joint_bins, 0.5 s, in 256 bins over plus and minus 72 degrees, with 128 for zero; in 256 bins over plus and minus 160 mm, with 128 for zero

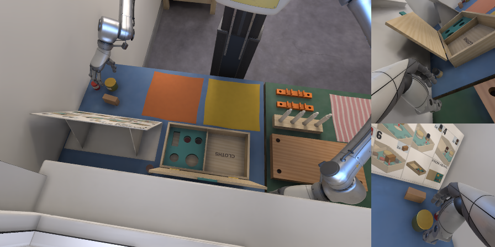R joints -24 55 -10 116 16 -49 53, 404 -530 87, 0 0 -100, 95 -32 0, 74, tips 11 6 134, 25 96 136, 6 96 135, -11 97 131. L joints 46 55 -61 72 110 -40 -64, 685 344 84, 11 -3 -99, -42 91 -7, 42, tips 14 -22 134, 25 -79 136, 6 -80 135, -11 -81 131. Torso joints 882. Base. Camera 876 33 926, -39 -14 -91, -34 94 1

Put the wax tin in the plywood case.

128 128 128 128 128 128 128 182 128 128 128 128 128 128 128 128 128 128 128 128 129 122 134 114 133 115 109 104 128 128 128 128 128 128 128 128 128 128 128 128 128 128 128 128
